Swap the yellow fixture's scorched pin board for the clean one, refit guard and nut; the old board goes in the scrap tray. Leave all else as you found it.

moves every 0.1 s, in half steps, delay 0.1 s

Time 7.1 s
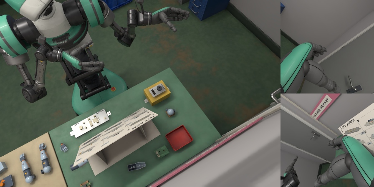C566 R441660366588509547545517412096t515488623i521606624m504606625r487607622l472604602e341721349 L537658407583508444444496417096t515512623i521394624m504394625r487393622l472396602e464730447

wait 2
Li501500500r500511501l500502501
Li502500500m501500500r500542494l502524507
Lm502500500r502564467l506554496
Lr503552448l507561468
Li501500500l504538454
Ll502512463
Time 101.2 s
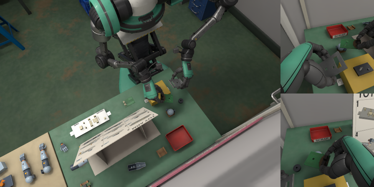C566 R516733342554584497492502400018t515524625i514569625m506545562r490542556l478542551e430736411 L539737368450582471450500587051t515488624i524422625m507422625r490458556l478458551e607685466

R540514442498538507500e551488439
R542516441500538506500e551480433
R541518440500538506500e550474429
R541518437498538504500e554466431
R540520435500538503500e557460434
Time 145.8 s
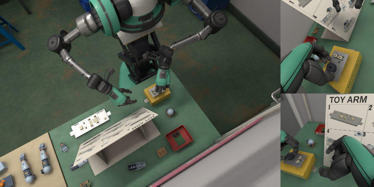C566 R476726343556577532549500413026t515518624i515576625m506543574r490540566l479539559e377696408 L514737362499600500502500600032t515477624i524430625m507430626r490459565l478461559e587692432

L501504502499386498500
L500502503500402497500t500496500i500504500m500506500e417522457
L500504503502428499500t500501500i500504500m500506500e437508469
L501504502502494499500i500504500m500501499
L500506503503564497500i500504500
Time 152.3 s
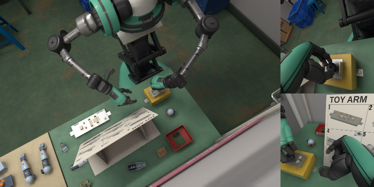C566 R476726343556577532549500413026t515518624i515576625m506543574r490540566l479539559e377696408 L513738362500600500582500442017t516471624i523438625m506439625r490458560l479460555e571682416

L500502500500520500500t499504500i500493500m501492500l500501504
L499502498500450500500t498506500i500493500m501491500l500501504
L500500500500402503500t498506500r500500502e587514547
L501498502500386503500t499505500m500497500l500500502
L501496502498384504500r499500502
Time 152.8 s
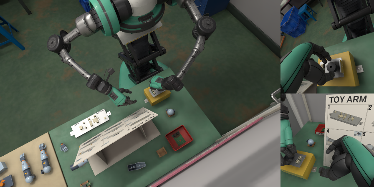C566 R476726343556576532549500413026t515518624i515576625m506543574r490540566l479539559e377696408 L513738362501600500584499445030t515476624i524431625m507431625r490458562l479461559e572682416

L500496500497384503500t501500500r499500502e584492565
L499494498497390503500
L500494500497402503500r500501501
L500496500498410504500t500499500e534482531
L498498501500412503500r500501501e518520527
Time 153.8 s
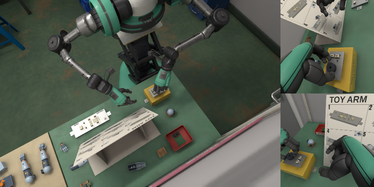C566 R476726343556577532549500413026t515518624i515576625m506543574r490540566l479539559e377696408 L514737362500600501529499596032t515477624i524430625m506430625r490460566l478461560e590690434

L500502500499384498500t500496500i500505500m500504500e419536448
L500502500499384498500
L500502503499396498500t500496500i500505500m500504500e411526457
L501502504502418499500t500497500i500505500m500504500e432508463
L501502502502472499500t500502500i500505500m500504500e483476477
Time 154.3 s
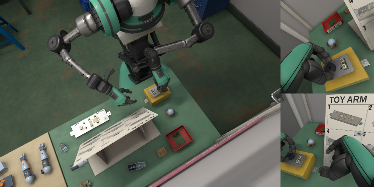C566 R476726343556576532549500413026t515518624i515576625m506543574r490540566l479539559e377696408 L514738362499600499434500576024t515473624i524435625m506433625r490460566l478461560e571700423

L501506502503544497500t500502500i500505500m500504500
L501506502503594497500t500498500i500501500m499500500e581462531
L500504503504614499500t500491499i499502499m500500499r500500499l501500498
L500504503503616500500t500490498r500500497l501500497
L498504501503616500500
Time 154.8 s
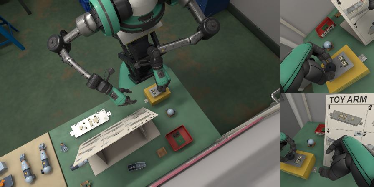C566 R476726343556576532549500413026t515518624i515576625m506543574r490540566l479539559e377696408 L514738362500600500468500595022t516474624i524437626m506437625r490460566l478461560e581692426

L500504500503614500500t500493498i500505498m500501500r500500497l500500497
L500504500501608502500r500499497
L500504500501600502500l500499498
L499504498501596502500
L499504498501594502500
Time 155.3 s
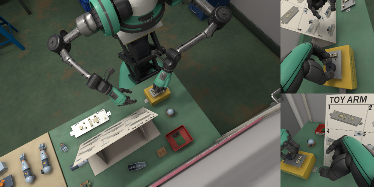C566 R476726343556576532549500413026t515518624i515576625m506543574r490540566l479539559e377696408 L514738362501600500561499579021t515473624i524437625m506436624r490459561l478460555e593684434

L499502498501596502500
L499504498501602502500
L499504498501608502500
L497502500503612500500
L497502500502616499500t497492498i499504499r500500499l500500499e414490432
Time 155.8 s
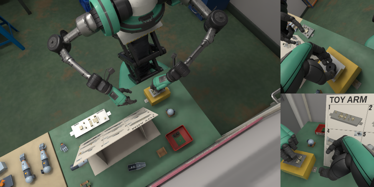C566 R476726343556577532549500413026t515518624i515576625m506543574r490540566l479539559e377696408 L514738362501600500600499502021t517473624i524437625m506437624r490459560l478460555e585686426

L497502500503618500500e404472432
L498500501503604500500t499496499i499502499
L498500501503582500500t501501500i500501500r500500501l500500501
L497500500502530499500t501502500i500499500m500499500r500500501
L497498500500456500500t500503500i500499500m500498500e537504516
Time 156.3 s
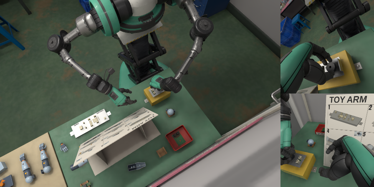C566 R476726343556576532549500413026t515518624i515576625m506543574r490540566l479539559e377696408 L513738362500600500562500422021t516472624i524436625m506437624r490459560l478460554e564681412

L500498500498406501500t500503500i500498500m500497500
L501496502500388503500t500503500i500498500m500497500e598512561
L500496500498384504500i500498500
L500496500497384503500t499501500i500497500m500497500r500500502l501500501
L498496501500390503500m500497501r500501503l501501503e569484557
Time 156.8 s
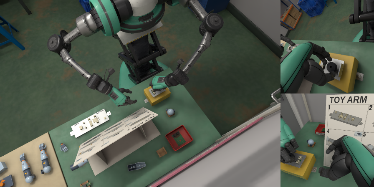C566 R476726343556576532549500413026t515518624i515576625m506543574r490540566l479539559e377696408 L514737362501600500598499482028t517476624i524433625m506433624r490459561l478460555e581683422

L498496501498400504500i499498500r500501504
L500496500497408503500r500500502l501501503
L498498501498412501500t499500500m500499500r500500502l500500502e519506526
L498498501500412503500e501554523
L500500500498404501500e484576516
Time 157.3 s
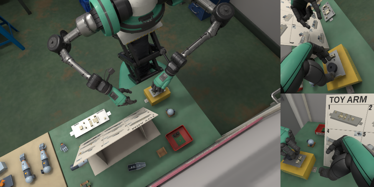C566 R476726343556576532549500413026t515518624i515576625m506543574r490540566l479539559e377696408 L513737362501600500575499566031t516477624i524431625m506430625r490460565l479461559e593680433

L502500499500392500500r500500501
L502500499498386501500
L502502499497384500500
L500502500499384498500t500496500i500504500m500505500e422538448
L500502500499382498500
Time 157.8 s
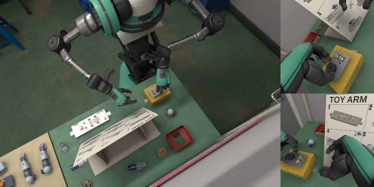C566 R476726343556576532549500413026t515518624i515576625m506543574r490540566l479539559e377696408 L514737362499600500490500600032t515477624i523431625m506430625r490460566l478461560e585695431

L500504503502394499500i500505500m500505500e409528454
L501504504502416499500t500497501i500505500m500505500e429508463
L503502503500444497500i500505500m500505500e457492471
L503502503502472499500t500500501i500505500m500499500
Lt500497499i500501499m500501499
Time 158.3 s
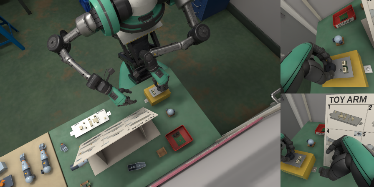C566 R476726343556576532549500413026t515518624i515576625m506543574r490540566l479539559e377696408 L514738362500600499420501560021t515473625i524437625m506437626r490460566l478461560e567699421

Lt501493498i500501499m500503499r500500498l501500499
Lt501492498i499501499m500504499r500500497l501500497
L500502500502522499500i499503499m500504499e521476498
L500504500502564499500r500500497e560454509
L500506500502600499500r500500497l500500498
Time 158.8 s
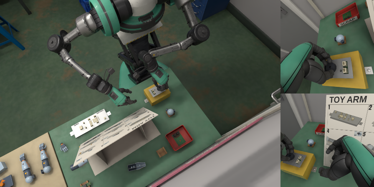C566 R476726343556576532549500413026t515518624i515576625m506543574r490540566l479539559e377696408 L514738362500600499421500562018t515470624i523438625m506437625r490460564l479461557e568697420

L500506500503614500500t500493499i500503500
L499506498503616500500m500504499r500499498l500499498
L499506498502616499500t500491498r500499498l500499498
L498506501502614499500
L498506501503606500500t501490497i499503499m500505498r500499498l500499498
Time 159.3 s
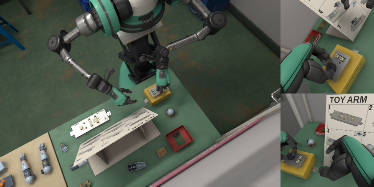C566 R476726343556576532549500413026t515518624i515576625m506543574r490540566l479539559e377696408 L514738362501600500506500600017t515471624i523440625m506438625r490459560l479460554e588688431

L500508500501600502500
L500508500501596502500r500499498l500499498
L500508500501594502500
L500508500501596502500
L498508501500600500500t500493498i500503499r499499498l500500499
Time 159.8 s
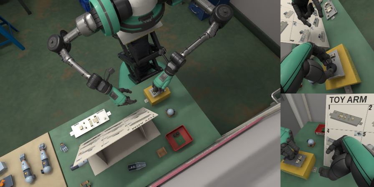C566 R476726343556576532549500413026t515518624i515576625m506543574r490540566l479539559e377696408 L513737362501600501582499557013t516467623i523440625m506439625r490458557l478458552e592682432

L498508501500606500500
L498506501503612500500
L498506501503616500500e416498435
L498506501503616500500
L500506500503608500500t499494498m500503498e407474442
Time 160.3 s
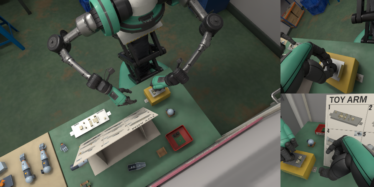C566 R476726343556577532549500413026t515518624i515576625m506543574r490540566l479539559e377696408 L513737362501600500594499466013t517467623i523440625m506439625r490457556l478458551e577684420

L500504500503588500500t499499500i500499500m500499500r500501503l501500501
L500502500500544500500t498506501i500493501m500493500r500502508l501502506
L500502500498472501500t497509502i500491501m500491501r500501506l501502505
L500502500498416501500t497511501i500491500r500501504e576512541
L502500499498392501500t497511501r500500502l500500502
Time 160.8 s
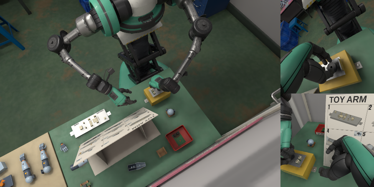C566 R475726343556576532549500413026t515518624i515576625m506543574r490540566l479539559e377696408 L513737362500600500567499426019t517468623i523434625m506434625r490459562l479460555e566681413

L502500499498386501500t499511501i500499500m500499500r500500502
L502500499498386504500t500503500r500500502l500500502e587500566
L502500499498390504500t501494500i500503500m500505500r500500503l501501503
L500500500498398504500i500505500
L498502501497406503500i500505500m500505500
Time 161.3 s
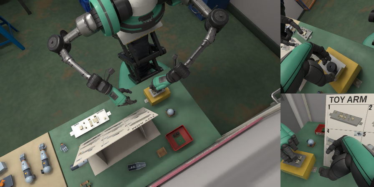C566 R476726343556576532549500413026t515518624i515576625m506543574r490540566l479539559e377696408 L514738361501600500599499516033t514478624i523431625m506431625r490459565l478461558e588681427

L498504501498420501500t501495500i500505500m500506500
L500502500498438501500t500501500i500505500m500506500e513478510
L498502501498486501500i501500500m500506500e504476499
L498502501500542500500t502495499i500501500m500501499r500500499l500500499
L498502501503576500500t502490498i499503499m500502498r500500498l500499498
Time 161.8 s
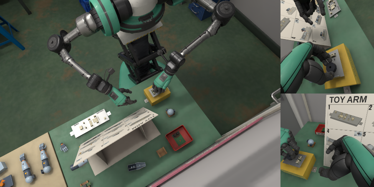C566 R476726343556576532549500413026t515518624i515576625m506543574r490540566l479539559e377696408 L514738361501600500574500567023t514475624i524436626m506438626r490459566l479461560e593675432

L498502501503590500500t501486497i499506498m500503497r500500497l501500497
L497500503501596502500t498487497i499507498m500504498r500500497l501500497
L495500504501604502500t495489497r500500497l501500497
L495500504503610500500r500500497e424510441
L498500504503614500500t495489497r500500497l500500498
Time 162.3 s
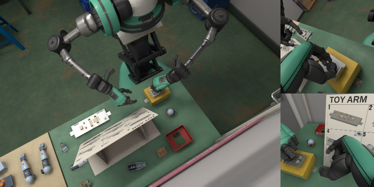C566 R476726343556577532549500413026t515518624i515576625m506543574r490540566l479539559e377696408 L514738361501600499600499495020t518472624i524435626m506438625r490459563l479461556e584681424

L498502501502612499500t494494498i500503499m500502499l500500498
L498502501502596499500t498500500i501500500m500501500r500499500l500500499e410488453
L500502503502572499500t501505501i500498500m500499500r500500502l500500501
L500502500502510499500t501506501i500497500m500498500
L500502500500444500500t501506501i500496500m500497500e551508523
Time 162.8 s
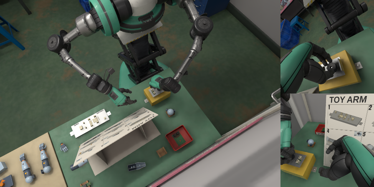C566 R476726343556576532549500413026t515518624i515576625m506543574r490540566l479539559e376696408 L513738362500600499560499420015t518468623i524438625m506439625r490459561l479461554e564679411

L503502497498404501500t500506501i500496500m500497500
L504502499500394503500t501509501i500495500m500495500
L502500499500392503500t499508501i500495501m500493501r500500502l501500502e587500560
L500498500500392503500t498506501
L500496500497396503500t497501500r500500502l500500502
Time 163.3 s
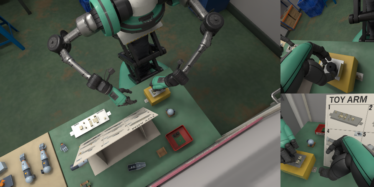C566 R476726343556576532549500413026t515518624i515576625m506543574r490540566l479539559e377696408 L513738362501600500598499481031t518477624i524431625m506433625r490460563l479461556e581680422

L501498502497402503500r500500502l500500502e553468544
L503498500497408503500t500499500
L501498502498414504500t500499500m501500500l500500502e524474522
L500500503500418503500t500499500r500500501
L498500501498414501500t500499500
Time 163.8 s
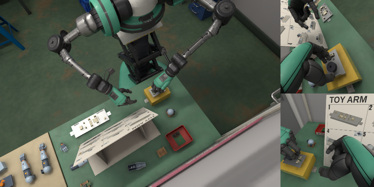C566 R476726343556576532549500413026t515518624i515576625m506543574r490540566l479539559e377696408 L514738361501600500578499562034t515478624i524429626m506430626r490460565l479461559e593673431

L500500500498410501500
L500498500498404501500t501499500
L500498500497398500500
L500500500499394498500e446530454
L500500500499394498500
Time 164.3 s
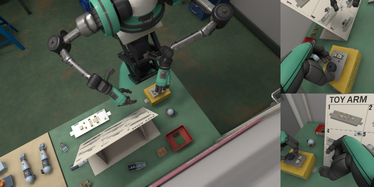C566 R476726343556576532549500413026t515518624i515576625m506543574r490540566l479539559e377696408 L514738362500600500507500600033t515477624i524429626m507430626r490460566l478461560e590678429

L500498500499392498500e422530448
L500500503499392498500
L500502503499420498500
L500508503502462499500
L501510502
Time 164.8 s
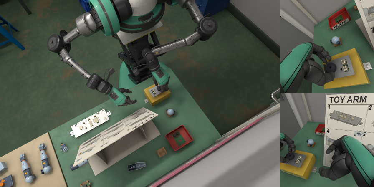C566 R476726343556576532549500413026t515518624i515576625m506543574r490540566l479539559e377696408 L514738362500600499427501568033t515477624i524429626m507430626r490460566l478461560e572687418

L501510502
hold
hold
Li500502500m500501500
L500500500t500495500i500507500m500506500
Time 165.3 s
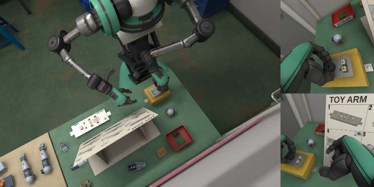C566 R476726343556576532549500413026t515518624i515576625m506543574r490540566l479539559e377696408 L514740362500600500424500565033t515477624i524429626m507430626r490460566l478461560e570688417

hold
Li500507499m500506499
Lt500501500i500505500m500506500
Lt500498499i499503499m500502499
Lt501493499i499504499m499503499r500500499l501500499
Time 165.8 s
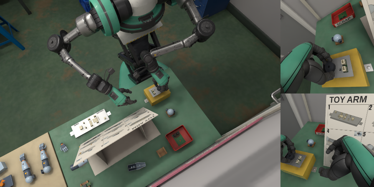C566 R476726343556576532549500413026t515518624i515576625m506543574r490540566l479539559e377696408 L514740362500600500424500565024t515475625i524436626m507436626r490460566l478461560e570688417

Lt501487497i499506498m499503498r500500497l501500497
L498500501t501489497
L498500501500524500500t501489497m500504498r500500497l501500497e519486504
L500500500500564500500i499507498r500500497l501500497
L500500500502590499500m500505499
L499498498502598499500t498489498i499507498r500500497l500500498e573464543
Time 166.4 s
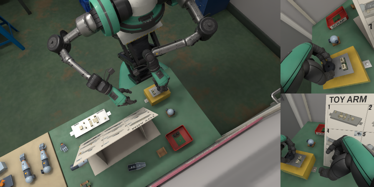C566 R476726343556576532549500413026t515518624i515576625m506543574r490540566l479539559e377696408 L514740362500600500439500579022t517473624i524436626m506436625r490460562l479461556e575685419

L500500500503600500500t495489497m500505498r500500497l500500498
L503500500501600502500t494490498e561466548
L503498500500574503500t496495499i499503499m500502499r500499500
L503496500498536501500t499500500i500501500m500500501r500500502l500500501
L503496497500510500500t497502500i500499500m500499500
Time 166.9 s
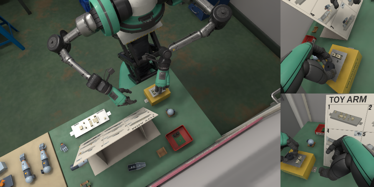C566 R476726343556576532549500413026t515518624i515576625m506543574r490540566l479539559e376696408 L514740362500600500517500599020t523472624i524437626m505437625r490460559l479461553e590677429

Lt496503500i500498500m500498500
Lt497503500i500498500m500498500
Lt498503500i500497500m500497500
L500500500t497506500i500493500m501493500r500500502l500500502
Lt496504500r500500503
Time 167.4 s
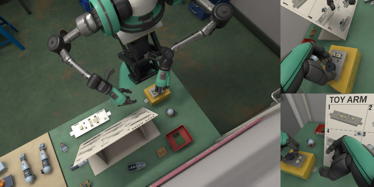C566 R476726343556576532549500413026t515518624i515576625m506543574r490540566l479539559e377696408 L514739361500600500521500598028t520476624i524434626m505434626r491460561l479461554e591677430

Lt496501500r499499503
Lr500500502l500500502
Lr500500502
Lt499499500r500500502l500500502
hold
Lt499500500l501500502
hold
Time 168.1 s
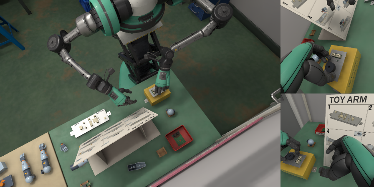C566 R476726343556576532549500413026t515518624i515576625m506543574r490540566l479539559e377696408 L514739361500600500521500598036t516479624i524427626m506428626r490460566l478461559e591677430

L501494502t499500500
L501486502
L503472500500496506500t499506500i499494500m500494500
L507460502499490511500t499512500i499489500m500489500
L522454505500482521500t500511500i500490500m500489500
L542452509499474533500
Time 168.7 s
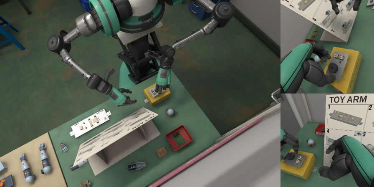C566 R476726343556576532549500413026t515518624i515576625m506543574r490540566l479539559e377696408 L514734362496600499518501598047t515484624i523422626m506422626r490460566l479461560e593676431

L560456515498468538500e553502578
L572460518498466541500e552502592
L575470518498466541500e546504598
L575478518499466540500
L560488515498468535500
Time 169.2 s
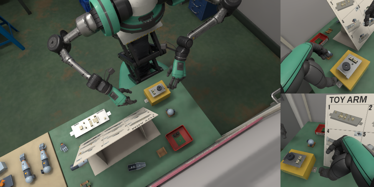C566 R476726343556576532549500413026t515518624i515576625m506543574r490540566l479539559e377696408 L529723365465593492489505599059t515490624i524416626m506416626r490460566l479461560e605676452

L539492509499474530500
L518498506500482521500
L510500502500488516500
L504500502499494508500
hold
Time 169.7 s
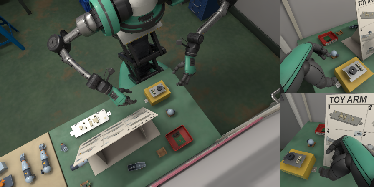C566 R476726343556576532549500413026t515518624i515576625m506543574r490540566l479539559e377696408 L538721367447582481467500595059t515490624i524416626m506416626r490460566l479461560e609679466

hold
hold
hold
hold
hold
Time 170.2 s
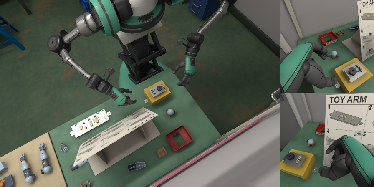C566 R476726343556576532549500413026t515518624i515576625m506543574r490540566l479539559e377696408 L538721367446582481467500594059t515490624i524416626m506416626r490460566l479461560e609679467

hold
hold
hold
